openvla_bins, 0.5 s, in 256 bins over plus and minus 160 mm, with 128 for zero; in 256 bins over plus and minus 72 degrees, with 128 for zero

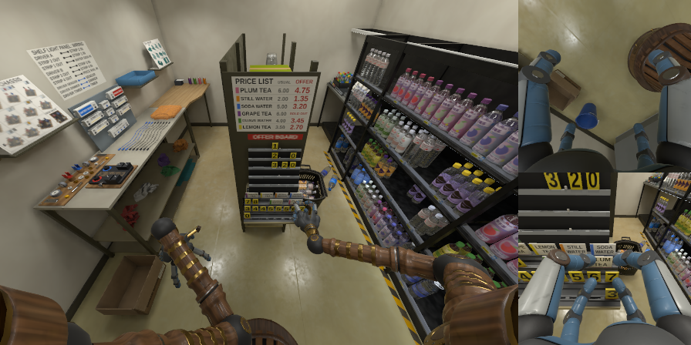R 252 204 1017, 0 -39 92, 71 65 27, 53, tips 0 -36 179, 35 0 179, 0 36 179, -36 0 179. L -356 416 836, 0 73 68, 100 0 0, 195, tips 0 110 179, 110 0 179, 0 -110 179, -110 0 179. Base. Head 0 43. Camera 973, 0 -73 -68

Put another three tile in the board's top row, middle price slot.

142 155 132 126 128 128 69 128 128 128 128 128 128 128 128 128 128 128 128 128 128 128 128 128 128 255 128 128 128 128 128 128 128 128 128 128 128 128 128 128 128 128 128
